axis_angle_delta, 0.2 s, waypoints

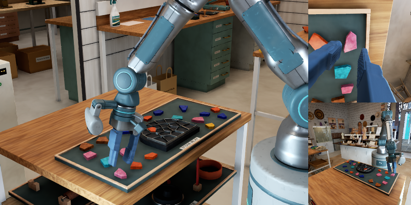R 562 128 942, 16 18 -97, 60 76 24, 35. Base. Camera 134 1071 1516, 29 -89 -35, -95 -30 -1

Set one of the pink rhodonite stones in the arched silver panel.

position: 0.1 0.2 -0.2; rotation: 0.89 -0.34 0.30 0.7
base: 0.0 0.0 0.0
